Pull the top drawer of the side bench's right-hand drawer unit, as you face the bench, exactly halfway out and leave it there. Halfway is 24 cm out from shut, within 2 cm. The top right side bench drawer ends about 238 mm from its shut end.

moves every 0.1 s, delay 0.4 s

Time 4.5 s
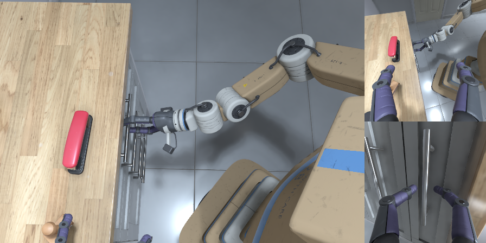C572 R457730321406534498466406501032t500476646i500525646e569691354 L463658251520565573597497477126t500575646i500426647e493591162

Ri500495500
Rt500503499i500495499
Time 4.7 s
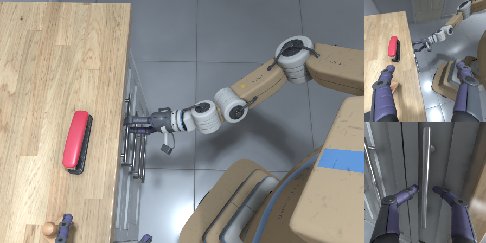C572 R455730321406534498466406501026t500480646i500522646e568691353 L463658251520565573597497477126t500575646i500426647e493591162

Rt500511496i500484494
R501498500t500504500i500496500
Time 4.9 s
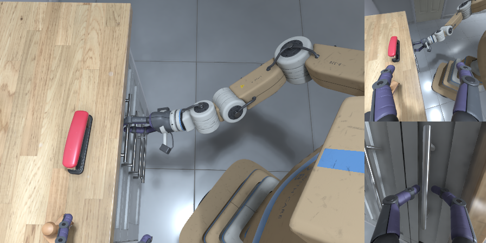C572 R455731321406534498466406501020t500483646i500519646e568691352 L463658251520565573597497477126t500575646i500426647e493591162

Ri500499502
Rt500500502i500501503
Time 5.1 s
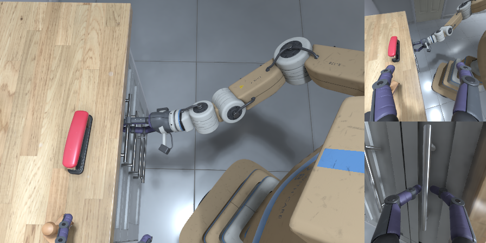C572 R455731321406534498466406501015t500485646i500516646e567691352 L463658251520565573597497477126t500575646i500426647e493591162

Rt500503501i500498501
Rt500504500i500495500
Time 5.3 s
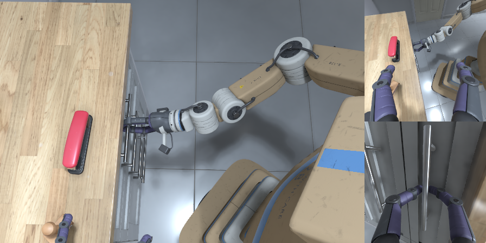C572 R455731321406534498466406501002t500490644i500509644e567691352 L463658251520565573597497477126t500575646i500426647e493591162

Rt500504500i500495500
R503499500t500502499i500497499
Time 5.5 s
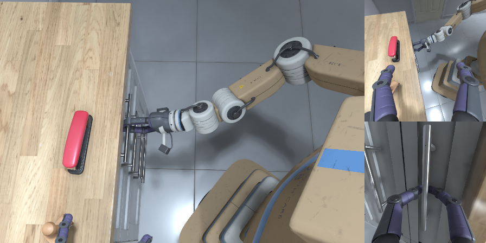C572 R455731321406534498466406501005t500489646i500511646e567691352 L463658251520565573597497477126t500575646i500426647e493591162

R506499500t500511495i500484492
R513499500t500515493i500479489
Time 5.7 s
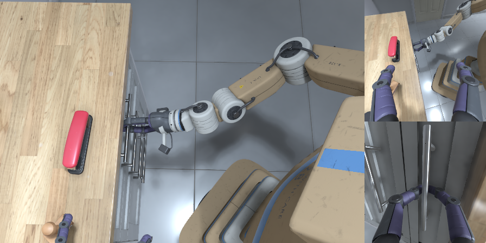C572 R455731321406534498466406501000t500492646i500508647e567691352 L463658251520565573597497477126t500575646i500426647e493591162

R520498500t500507497i500489495
R530498499t500506497e517501514
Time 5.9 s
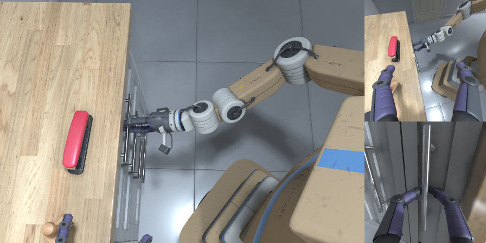C572 R455731321406534498466406501000t500493646i500507647e567691352 L463658251520565573597497477126t500575646i500426647e493591162

R539498499t500516491i500475485
R545498499t500526483i500463472
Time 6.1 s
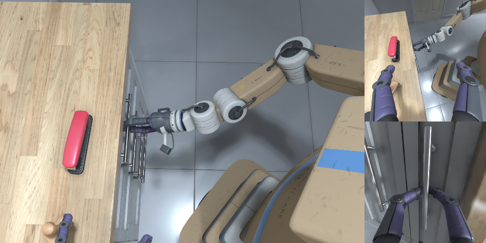C572 R456731321406534498466406501000t500495645i500505646e569691353 L463659251520565573597496477126t500575646i500426647e493591162

R547498499t500526483i500463472
R546498499
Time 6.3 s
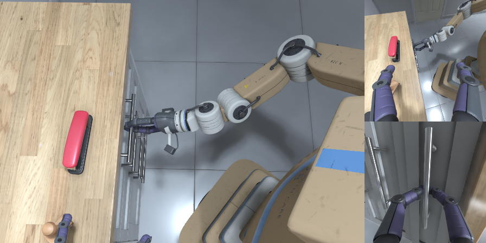C572 R461731321406534498466406501000t500495645i500505646e572692356 L463659251520565573597496477126t500575646i500426647e493591162

R545499499t500527482e529502510
R542499499
